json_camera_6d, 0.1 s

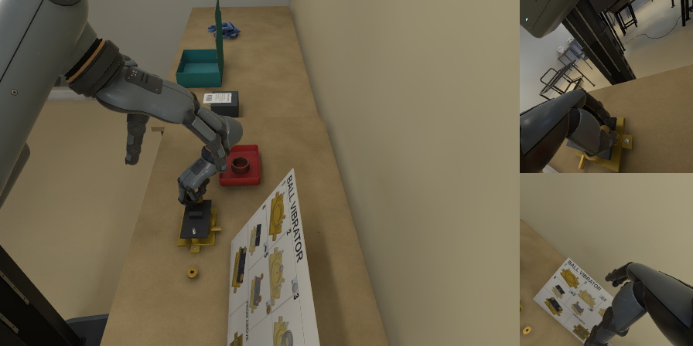R -115 -28 481, 1 74 68, 99 -9 9, 96, tips 17 -13 122, 29 106 123, 6 107 125, -18 107 121. L -180 69 988, 0 74 67, 79 -41 46, 12, tips 22 -33 122, 25 -58 122, 6 -65 124, -14 -43 56. Base. Camera 778, -1 -74 -68
{"right": {"position": [-0.115, -0.028, 0.481], "rotation": [-0.129, -0.670, 0.731, 0.992, -0.091, 0.091], "gripper": 0.096, "thumb": [0.017, -0.013, 0.122], "index": [0.029, 0.106, 0.123], "middle": [0.006, 0.107, 0.125], "ring": [-0.018, 0.107, 0.121]}, "left": {"position": [-0.180, 0.069, 0.988], "rotation": [-0.612, -0.530, 0.588, 0.791, -0.409, 0.455], "gripper": 0.012, "thumb": [0.022, -0.033, 0.122], "index": [0.025, -0.058, 0.122], "middle": [0.006, -0.065, 0.124], "ring": [-0.014, -0.043, 0.056]}, "base": [0.000, 0.000, 0.000]}

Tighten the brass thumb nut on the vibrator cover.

{"right": {"position": [-0.115, -0.027, 0.480], "rotation": [-0.128, -0.671, 0.731, 0.992, -0.091, 0.091], "gripper": 0.096, "thumb": [0.017, -0.013, 0.122], "index": [0.029, 0.106, 0.124], "middle": [0.006, 0.107, 0.125], "ring": [-0.018, 0.107, 0.121]}, "left": {"position": [-0.179, 0.072, 0.986], "rotation": [-0.612, -0.531, 0.586, 0.791, -0.410, 0.454], "gripper": 0.000, "thumb": [0.014, -0.050, 0.115], "index": [0.025, -0.055, 0.121], "middle": [0.006, -0.053, 0.120], "ring": [-0.013, -0.043, 0.056]}, "base": [0.000, 0.000, 0.000]}
